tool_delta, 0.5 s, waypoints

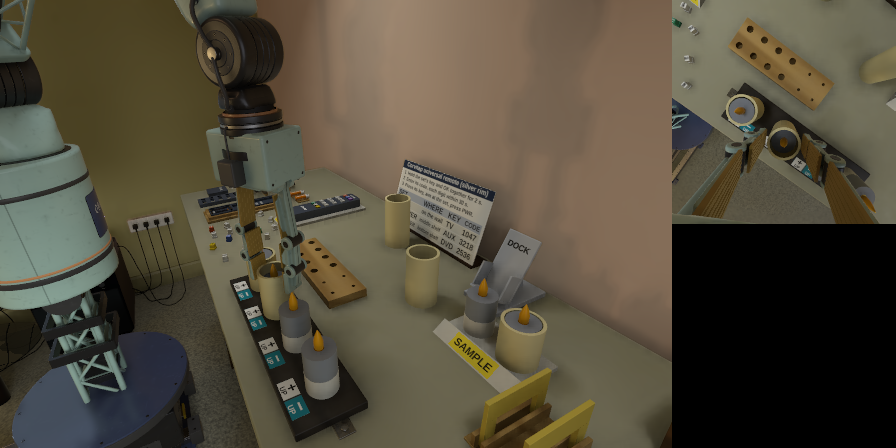R -125 333 544, 0 100 0, 81 0 -58, 68. Base. Camera 430, -2 42 91, 100 6 0

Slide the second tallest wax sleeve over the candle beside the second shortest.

R501501474500500500507 B500500500
